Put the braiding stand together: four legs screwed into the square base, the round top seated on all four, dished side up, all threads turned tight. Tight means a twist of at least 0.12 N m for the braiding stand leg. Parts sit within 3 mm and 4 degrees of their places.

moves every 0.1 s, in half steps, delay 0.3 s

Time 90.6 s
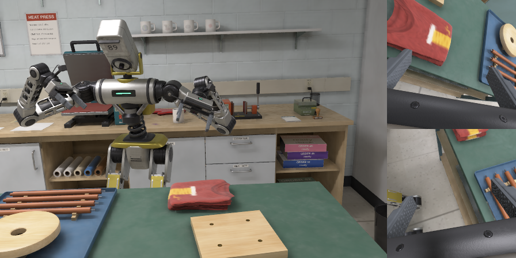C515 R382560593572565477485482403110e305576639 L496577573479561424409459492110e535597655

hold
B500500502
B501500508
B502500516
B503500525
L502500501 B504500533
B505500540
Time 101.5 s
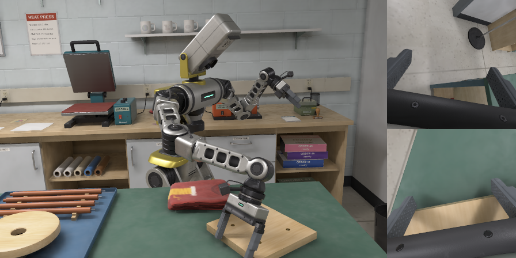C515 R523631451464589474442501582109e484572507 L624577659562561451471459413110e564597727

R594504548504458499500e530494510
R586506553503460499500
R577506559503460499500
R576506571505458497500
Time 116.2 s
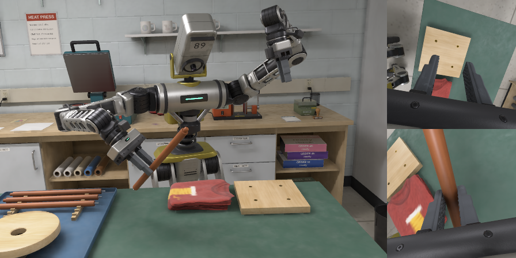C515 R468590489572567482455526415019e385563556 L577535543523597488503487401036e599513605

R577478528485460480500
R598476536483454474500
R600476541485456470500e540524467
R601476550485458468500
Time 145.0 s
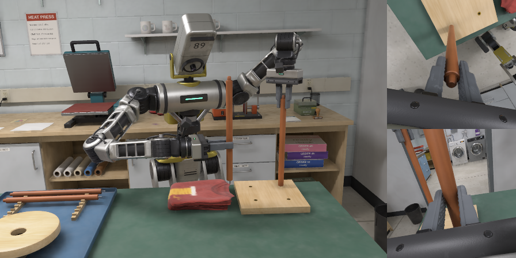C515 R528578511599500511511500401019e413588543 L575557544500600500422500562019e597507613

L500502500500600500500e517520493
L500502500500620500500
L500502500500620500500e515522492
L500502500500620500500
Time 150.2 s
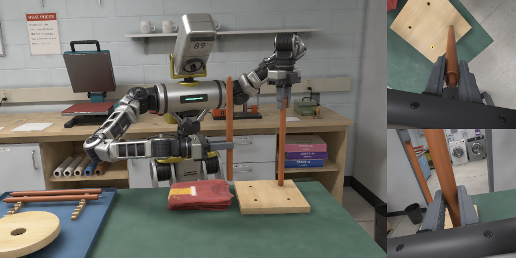C515 R528578511599500511511500401019e413588543 L575557544500600500581500559019e600511611

hold
L500500500500550500500e504506499
L500502500499600502500
L500502500499618502500e515522492
L500504500500620500500
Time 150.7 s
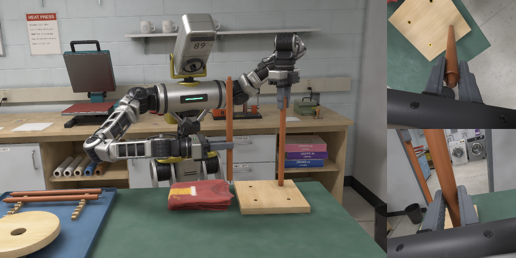C515 R528578511599500511511500401019e413588543 L575557544500600500581500559019e600511611

L500504500500622500500e511520491
L500506500500620500500
L500506500500620500500e511520493
L500506500500622500500
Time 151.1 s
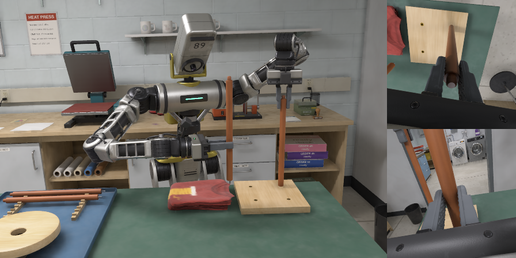C515 R528578511599500511511500401019e413588543 L575557544500600500597500476019e603515610

L500506500500622500500e509520492
L500506500500620500500
L500506500500620500500e507518492
L500506500500622500500
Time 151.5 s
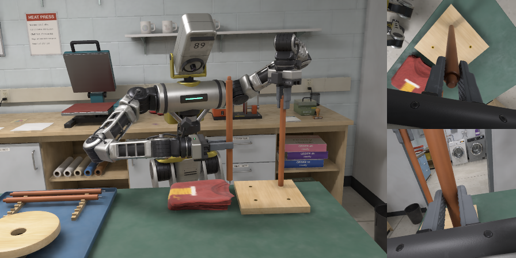C515 R528578511599500511511500401019e413588543 L575557544500600500531500405019e605520608

L500506500500622500500e506516494
L500506500500622500500
L500506500500622500500e506516494
L500506500500622500500
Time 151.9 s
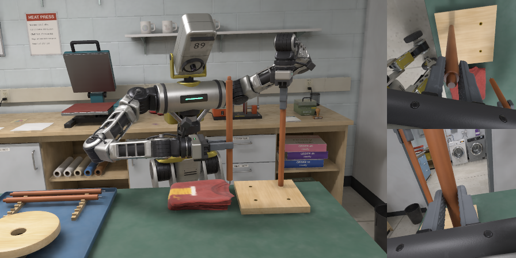C515 R528578511599500511511500401019e413588543 L575558544500600500455500411019e606523606

L500506500500622500500e504516493
L500506500500616500516
L500506500502574501500
L501504498502528501500
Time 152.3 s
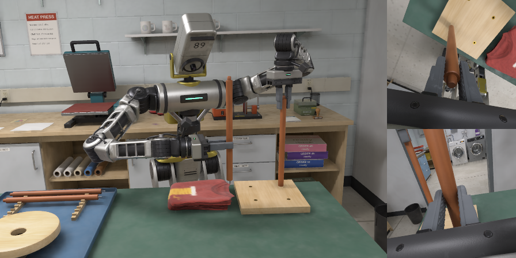C515 R528578511599500511511500401019e413588543 L575558544500600500401500489020e607527604

hold
hold
hold
R510504501 L500492500500474500500
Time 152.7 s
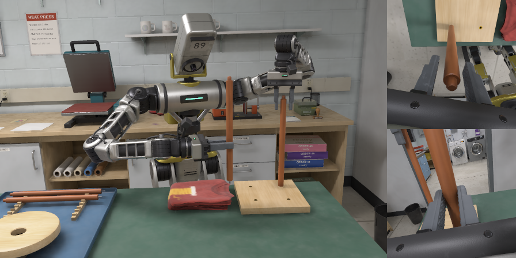C515 R528578511599500511511500401019e413588543 L575558544500600501402500522036e608528603

R525508502 L499480502500450500504e494482506
R544514506 L500466500500440500500e487470506
R561518507 L500456500500440500500e480454510
R579524509 L499446496499440497500e470440513
R589528510 L499440489497440497500e461436508
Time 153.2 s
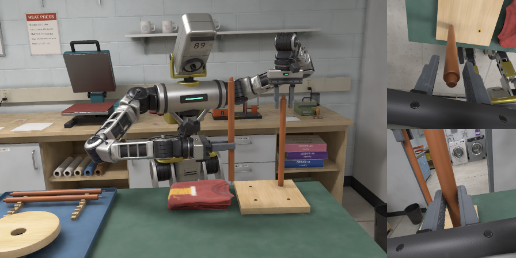C515 R531579511599500512512500401019e417589542 L575556544500600500400500498040e606525604

R591528511 L501444471496440494500e453444495
R591528511 L503454453492440491500e449458477
R589526510 L505466428485442487500e442470460
R585522511 L505476413482442484497e435480449
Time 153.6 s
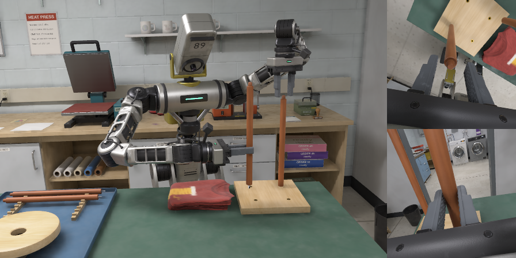C515 R549584513599500512512500401019e432592540 L575544542501600499411501455040e598512605

R577518509 L505482413480442483500
R565514507 L505488422479442487500
R549512505 L506492443481442494500
R532510504 L504496463484446499500
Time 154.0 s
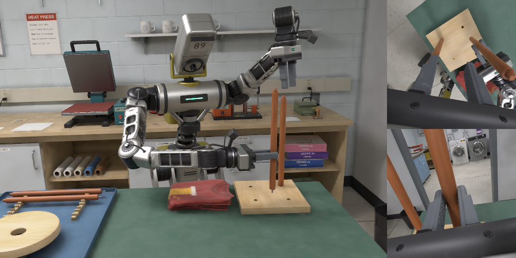C515 R567589516599500512512500401019e450594541 L576537527513599492439502421037e585508595

R518510502 L502498482490466499500
R506510500 L500500494496488499500
R500508500
R500506500
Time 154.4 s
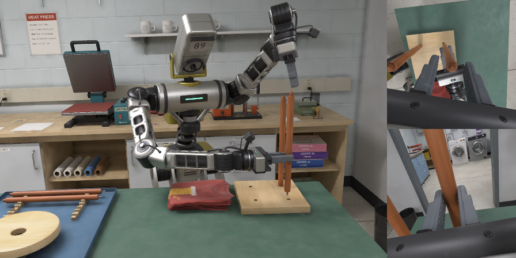C515 R577592517599500512512500401019e458594543 L577535516521597487475492403037e577508589

hold
hold
hold
R499500502 L500500500495476503500e496494505
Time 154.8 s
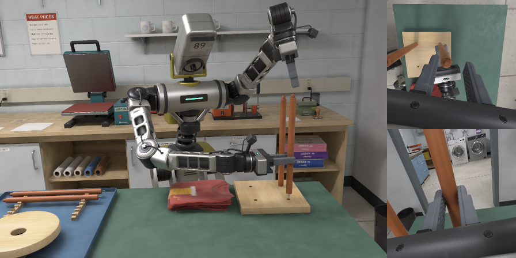C515 R578594517599500511511500401019e459595543 L577535516522597487477492403037e577508589

R499502504 L500500500484434510500
R499506504 L497500501479406514500
R500506500 L500500500476396515500e492492504
R500506500 L500500500476394515500
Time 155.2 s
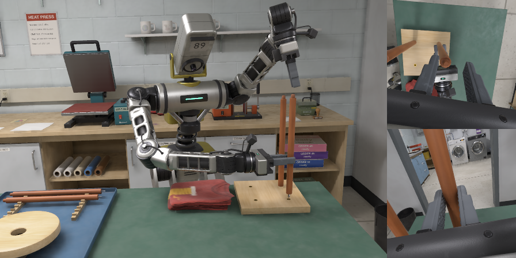C515 R578594517599500511511500401019e459595543 L577535516522597487491488401037e577508589

R500508500 L499498502476394515500
R500510500 L500500500476394515500e491492503
R500510500 L500500500476394515500
R500510500 L498500499476394515500
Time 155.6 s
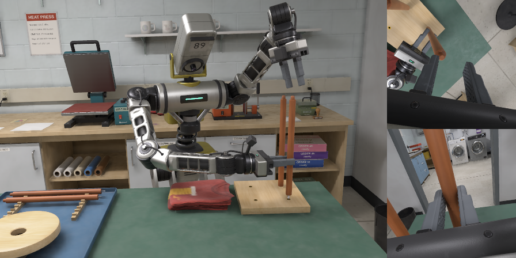C515 R577596517599500511511500401019e459596544 L577535516522597486570475433037e576506590

R500510500 L500500500476394515500e492492504
R500512500 L502500501476394515500
R500512500 L499500502476394515500
R499512502 L500500500482418511500
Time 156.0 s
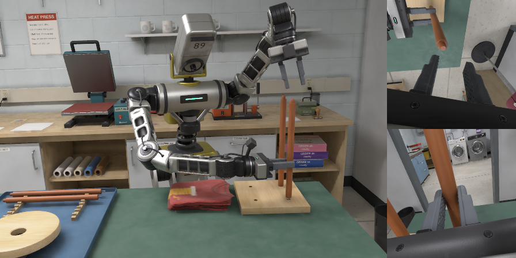C515 R577598517599500511511500401019e459597545 L577535516522597486597478497037e575505591

L501500498492460506500
hold
hold
R500500500500500500500
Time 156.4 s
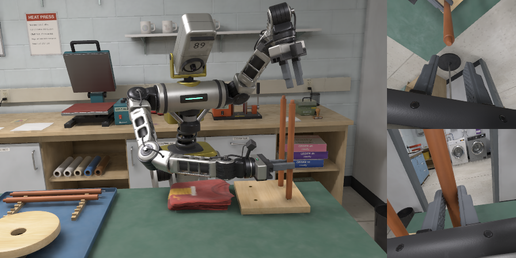C515 R577598517599499511511500401019e459597545 L577535516522597487579491561037e573504591

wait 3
R500506500500500500519 L497508501492456510500e509508497
R499512502 L497520501487412519500e511510493
R499512502499498502500 L497534501491394527500e514518488
R500502500 L495544503496392530497e518526483
